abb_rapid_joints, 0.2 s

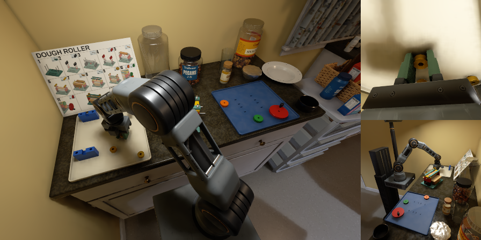R joints -33 32 97 0 51 59, 462 264 20, 0 0 -100, -44 -90 0, 25. Torso joints 520. Base. Camera 12 142 602, 59 -20 -78, -32 -95 0
MoveAbsJ [-33.2,31.8,97.1,0.2,50.9,59.0], vmax, fine, tool0;
g_MoveTo 25.1;
Set_torso [519.7];
Set_base [0.0,0.0,0.0];

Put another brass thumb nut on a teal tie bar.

MoveAbsJ [-33.2,31.4,97.0,0.2,51.4,59.0], vmax, fine, tool0;
g_MoveTo 0.0;
Set_base [0.1,0.0,0.0];
